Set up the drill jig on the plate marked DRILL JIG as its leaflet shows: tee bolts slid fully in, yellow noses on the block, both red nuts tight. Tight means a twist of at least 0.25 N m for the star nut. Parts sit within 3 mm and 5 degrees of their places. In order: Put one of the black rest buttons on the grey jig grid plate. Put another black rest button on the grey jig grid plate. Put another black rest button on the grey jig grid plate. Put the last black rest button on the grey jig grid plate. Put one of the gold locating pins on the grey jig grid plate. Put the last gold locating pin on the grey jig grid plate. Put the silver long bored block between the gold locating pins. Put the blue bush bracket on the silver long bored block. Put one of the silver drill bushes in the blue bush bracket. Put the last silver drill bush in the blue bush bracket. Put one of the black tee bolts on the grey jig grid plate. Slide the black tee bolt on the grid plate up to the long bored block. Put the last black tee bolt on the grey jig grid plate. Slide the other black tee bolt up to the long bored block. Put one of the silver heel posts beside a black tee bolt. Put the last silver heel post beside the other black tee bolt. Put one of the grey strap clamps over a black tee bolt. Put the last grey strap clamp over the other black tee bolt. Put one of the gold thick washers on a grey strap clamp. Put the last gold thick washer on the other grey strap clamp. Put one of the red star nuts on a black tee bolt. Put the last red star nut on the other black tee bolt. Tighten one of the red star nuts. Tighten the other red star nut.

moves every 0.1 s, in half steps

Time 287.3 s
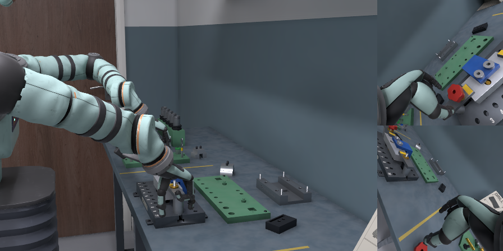C511 R493591472499600500582500557037t513505605i513573605m505537563e428515411 L474587591500600500404500472030t513490604i512432605m506464562e416526646

R506546429499480498500i500497500 L451484584498514501500
R506554434499480498500t500504500i500495500 L450492591500516500500
R505564457499482498500t501509500i501489500m500500498 L449496592500518500500
R502570481499488498500t500499500i500499500m500500499 L449496589500518500500
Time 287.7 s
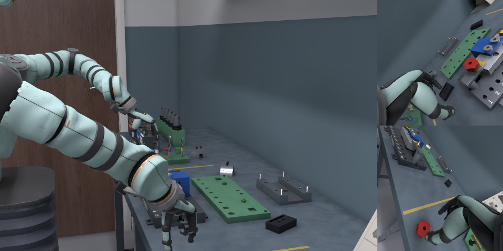C511 R495605460500600500573500568027t513511605i513566605m505537562e427519410 L463585611501600500401501484030t513490604i512432605m506464562e395523661

R501556493t500499500 L450496591501516502500
R499538498500498500500m500500501 L450496591499516503500
R497516499 L452494586498514501500
R496502500 L455494578500512500500
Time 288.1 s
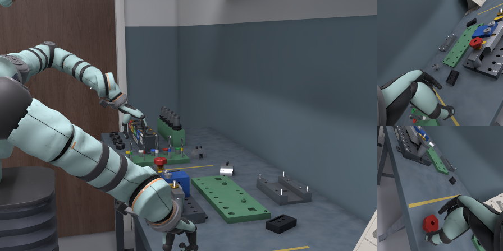C511 R495612460500600501572500569032t513509605i513570605m505537562e430524411 L453585630500600499400500496030t513490604i512432605m506464562e372517666

L464496561500510500500
L476496542500506500500
L490496519
L496498505
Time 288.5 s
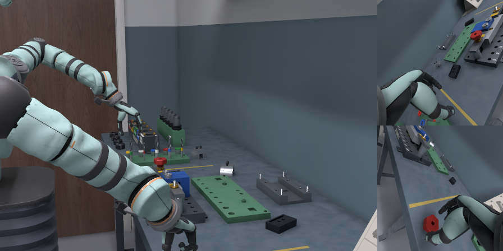C511 R494612460500600500572500569032t513509605i513570605m505537562e430524411 L449584638501600500400501500030t513490604i512432605m506464562e362513666

hold
hold
L497498499
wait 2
R498498501 L497498499
hold
R498496501 L497498499
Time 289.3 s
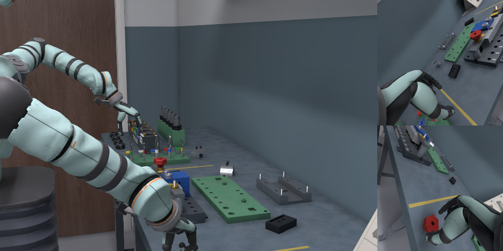C511 R495612460500600500572500569032t513509605i513570605m505537562e430524411 L449585638500600500400500499030t513490604i512432605m506464562e362513666

hold
hold
R498510501
R497522499
R497522499
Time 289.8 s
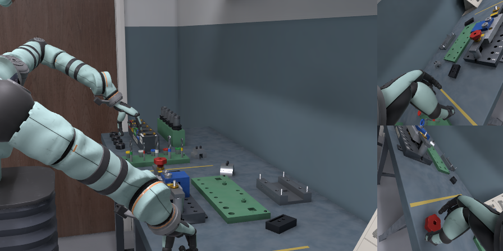C511 R494615460500600500572500569032t513509605i513570605m505537562e430526411 L449585638500600500400500499030t513490604i512432605m506464562e362513666

R498514501
R497506499
R497500499
hold
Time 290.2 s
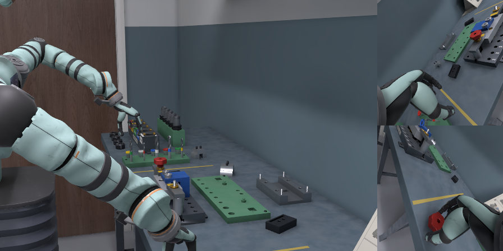C511 R494617460500600500572500569032t513509605i513570605m505537562e431528412 L449585638500600500400500500030t513490604i512432605m506464562e362513666

hold
R500496500500498500500t500505500i500495500
hold
Rt500505500i500495500
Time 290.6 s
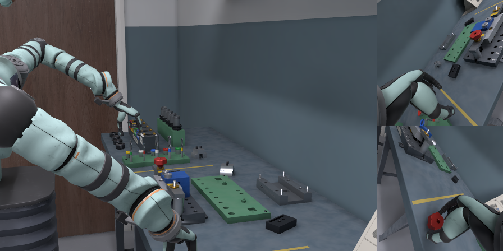C511 R495617460500600500572500570026t513513605i513566605m505537562e431528412 L449585638500600500400500499030t513490604i512432605m506464562e362513666

Rt500505500i500495500
Ri500495500
Rt500504500i500495500
Rt500505500i500498500
Rt500503499i500497499
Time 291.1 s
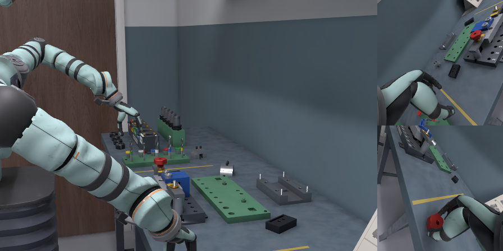C511 R495617460500600500572500570020t513516605i513562605m505537562e431528412 L449585638500600500400500499030t513490604i512432605m506464562e362513666

Rt500507499i501493499m500500498
Rt500511498i501488498m500500497
hold
Rt501513497i501488497m500500497
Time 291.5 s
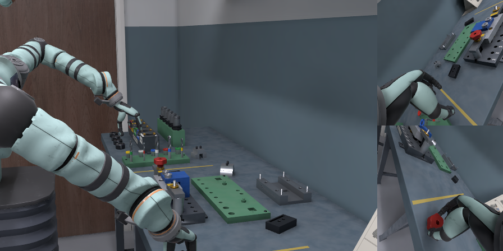C511 R495617460500600500572500570019t512517605i513560605m505537560e431528412 L449585638500600500400500499030t513490604i512432605m506464562e362513666

R497494499
R497476499m500500497
R498454501
R498426501499498498500
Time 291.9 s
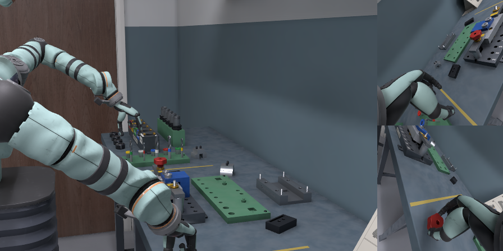C511 R495613460500600500572500570018t513518604i513560605m505537557e430525411 L449585638500600500400500499030t513490604i512432605m506464562e362513666

R498406505499496498500m500500498
R494408528500492500500
R494422553501488502500
R494452580501486502500m500500498
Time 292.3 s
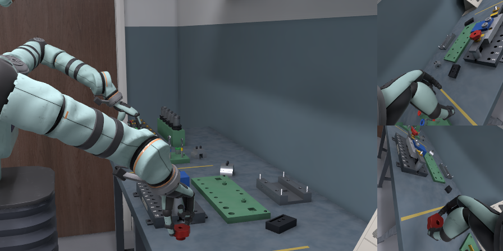C511 R494594466501600500567500574018t513518604i513560605m505537555e426516410 L448585638500600500400500499030t513490604i512432605m506464562e362513666

R493480599500486500500e545518522 L500498500
R493490607500484500500e556522530
R491492608500484500500e557526531
R488494608500484500500
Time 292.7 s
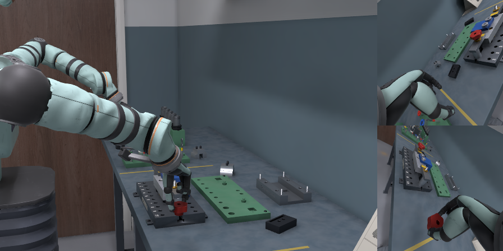C511 R493591489500600499558500581018t513518604i513560605m505537553e437521416 L449585638500600500400500499030t513490604i512432605m506464562e362513666

R488492608502484499500
R490492607502484499500
R490492607500484500500
R490492607500486500500
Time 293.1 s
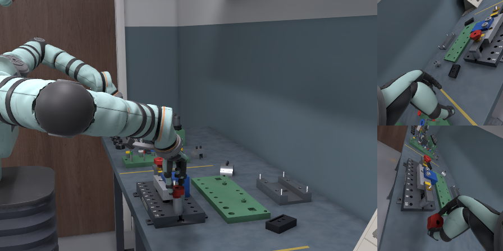C511 R491590513500600499548501588018t513518604i513560605m505537553e451528428 L449585638500600500400500499030t513490604i512432605m506464562e362513666

R491492604502486499500
R490492602502486499500
R491492595502490499500
R492494572502492499500
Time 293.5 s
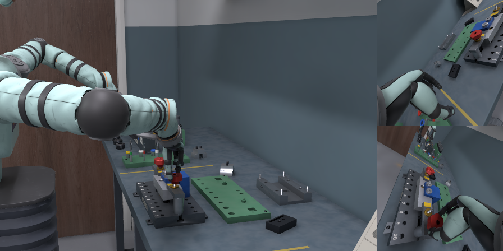C511 R489589536500600499539501592018t513518604i513560605m505537553e462533444 L449585638500600500400500499030t513490604i512432605m506464562e362513666

R494498546
R498498522
hold
hold
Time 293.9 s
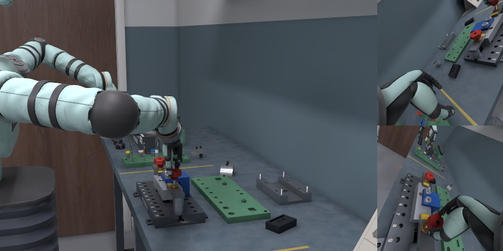C511 R489589543500600500538500593018t513518604i513560605m505537553e464534450 L449585638500600500400500500030t513490604i512432605m506464562e362513666

hold
hold
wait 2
R498498496
hold
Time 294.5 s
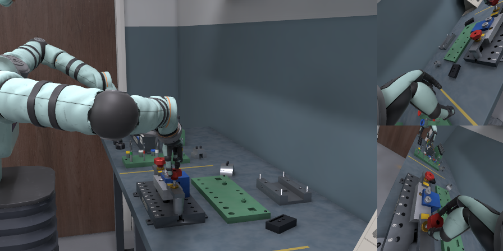C511 R489590542500600500538500593018t513518604i513560605m505537553e464534450 L449585638500600500400500499030t513490604i512432605m506464562e362513666

hold
hold
R497498499500498500500
R496498500
R496498500
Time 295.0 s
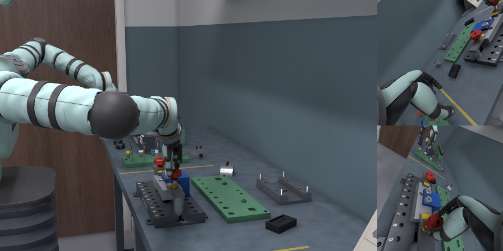C511 R489590543500600500537500593018t513518604i513560605m505537553e464534450 L449585638500600500400500499030t513490604i512432605m506464562e362513666

hold
hold
hold
R497500499499500498500
R497504499
